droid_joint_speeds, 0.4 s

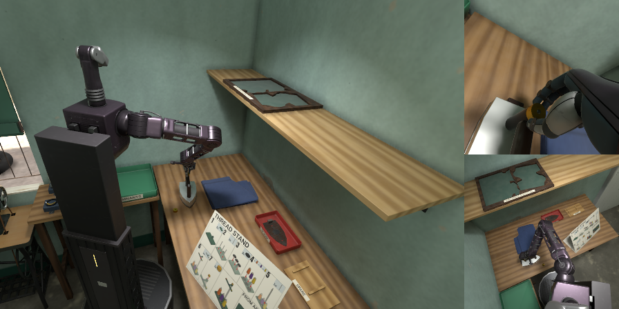R joints 67 62 -124 110 -3 -39 101, 399 -243 136, 0 1 -100, 99 14 0, 18, tips 13 23 105, 20 54 105, 5 54 105, -8 35 47, -19 36 42. Torso joints 875. Base. Camera -804 -671 1048, 85 12 -51, 19 -98 8

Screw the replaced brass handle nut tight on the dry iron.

[-0.17, -0.18, 0.22, 0.10, 0.31, -0.84, 0.58, 0.96, 0.000, 0.000, 0.000, 0.000, 0.000, 0.000, 0.000, 0.000, 0.000, 0.000, 0.000, 0.000, 0.000, 0.000, 0.000, -0.002, 0.000, 0.000, 0.000]
